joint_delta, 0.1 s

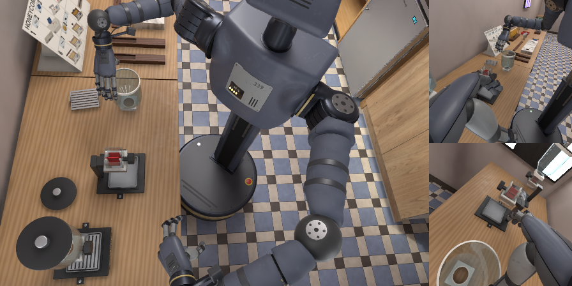R joints -50 34 54 117 90 -82 -58, 215 -455 1018, -9 8 -99, 78 63 -2, 96, tips 15 -35 108, 21 128 109, 4 128 110, -13 129 107, -30 124 85. L joints 98 22 -123 55 -13 92 116, 506 111 1182, -65 0 -76, 10 99 -8, 76, tips 15 -1 124, 23 -92 125, 7 -92 126, -10 -40 65, -21 -39 59. Torso joints 872. Base. Camera 618 126 2020, -40 -13 -91, -59 79 15

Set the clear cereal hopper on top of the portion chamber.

R499458524460515455447500t500500500m500500499r500500500l500500501 L499499500498500501499500t500500500i500500500m500500500r500500500l500500500 B500500500
